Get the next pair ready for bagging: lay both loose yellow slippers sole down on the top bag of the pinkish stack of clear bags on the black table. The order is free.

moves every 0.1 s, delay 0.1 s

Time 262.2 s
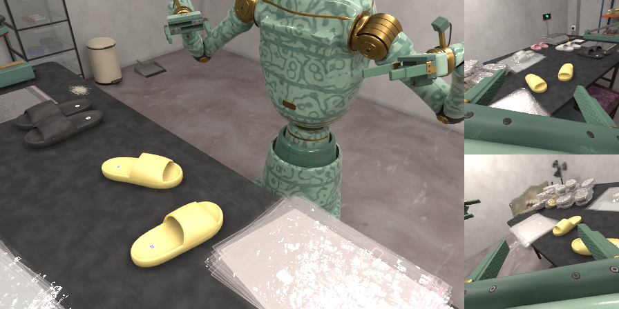C536 R475588522522513403403511480110e476635622 L584581436402513484490537592110e669629482

hold
R500495500
R500488500
R500483500
R501482501
R501487501 L501499501
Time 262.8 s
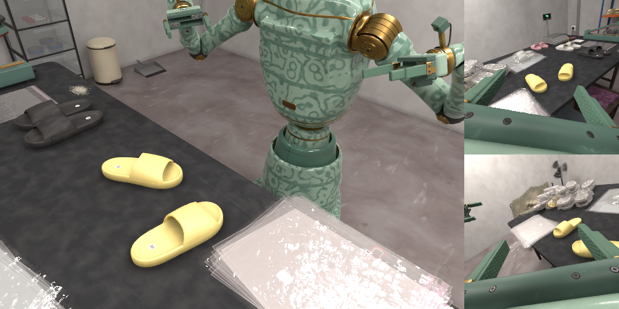C536 R475583522522513403403511480110e472632621 L584581436402513484490537592110e669629482

R500493500
R500498500
L500500500
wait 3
L499498501501501501500
L498495501503502503500
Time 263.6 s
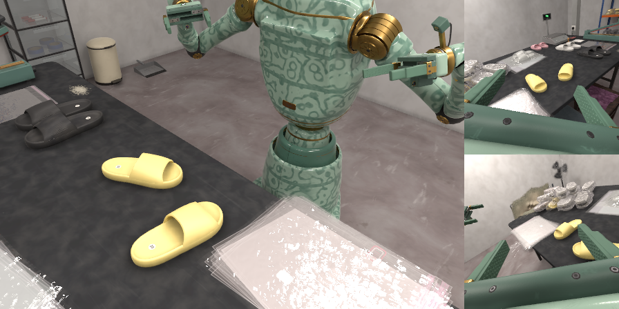C536 R475581522522513403403511480110e470630620 L584581436402513484490537592110e669629482

L496492501505504505500
L494490501507505506500
L494488500508506507500e491503486
L494488500508507508500e488506485
L493488498507508508500e486507483
